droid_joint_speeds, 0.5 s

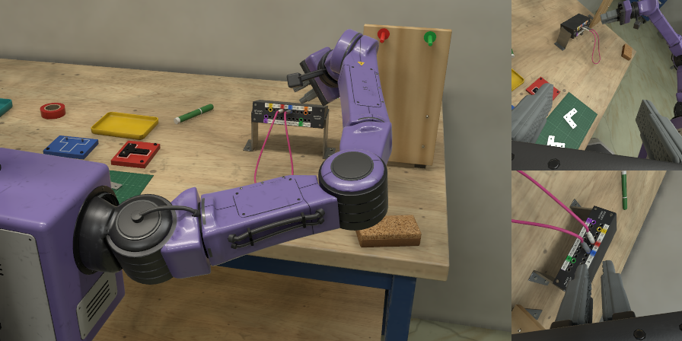R joints 115 68 79 84 106 68 -156, 634 -331 187, 56 55 -62, 27 59 76, 16. L joints 155 60 61 88 133 91 -45, 458 203 406, 22 -82 -52, -84 -43 32, 94. Torso joints 592. Base. Camera -596 -607 717, 83 26 -49, 29 -96 0

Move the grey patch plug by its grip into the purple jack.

[-0.03, -0.01, -0.01, -0.01, 0.02, -0.03, -0.02, 0.83, 0.00, 0.00, 0.00, 0.00, 0.00, 0.00, 0.00, 0.00, 0.000, 0.000, 0.000, 0.000]
